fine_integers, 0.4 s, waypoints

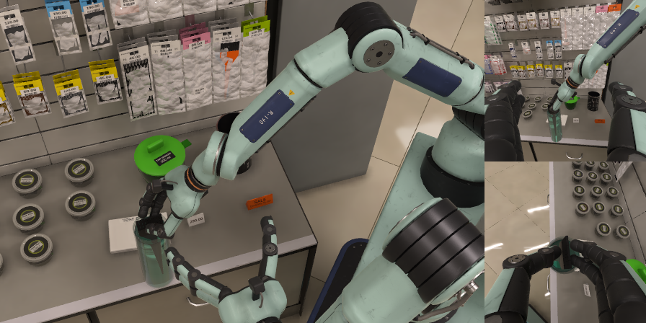R 641 253 265, 51 29 -81, 62 -78 11, 13, tips 0 -18 176, 15 17 178, -15 17 177. L 409 349 488, 77 -64 -7, -64 -77 2, 152, tips 0 92 177, 15 -91 178, -15 -91 178. Camera 139 850 1462, 26 -55 -79, -89 -45 2
64087,25289,26500,-27142,-10017,-9291,1340,0,-1849,17605,1517,1747,17759,-1517,1734,17749,40946,34907,48757,18924,-6612,17525,15230,0,9205,17655,1517,-9064,17799,-1517,-9064,17799

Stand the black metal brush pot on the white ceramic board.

64125,25257,26943,-27141,-10017,-9292,1667,0,-2104,17605,1517,1961,17763,-1517,1947,17753,40940,34889,48776,18925,-6613,17526,15230,0,9206,17655,1517,-9066,17798,-1517,-9066,17798
